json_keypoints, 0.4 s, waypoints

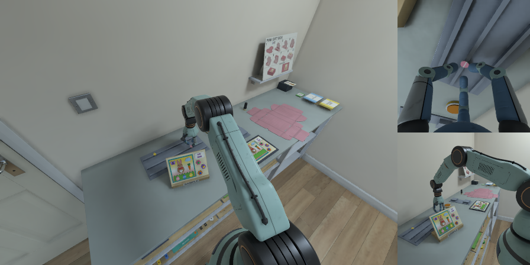R 613 -167 59, 0 0 -100, 100 -1 0, 23, tips 0 -21 146, 16 9 146, -17 10 146. Base. Camera 38 164 769, 60 -41 -68, -56 -83 0
{"arm": {"points": [613.1, -166.3, 178.7, 591.1, -166.3, 58.8, 634.4, -166.9, 58.7], "thumb": [0.0, -20.9, 145.9], "index": [16.4, 9.3, 145.6], "middle": [-16.6, 9.6, 145.5]}, "base": [0.0, 0.0, 0.000]}

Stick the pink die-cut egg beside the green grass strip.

{"arm": {"points": [613.4, -165.9, 172.7, 589.4, -165.9, 52.8, 636.4, -166.6, 52.7], "thumb": [0.0, -21.5, 146.0], "index": [17.9, 10.1, 146.5], "middle": [-19.0, 11.2, 146.1]}, "base": [0.5, 0.5, 0.001]}
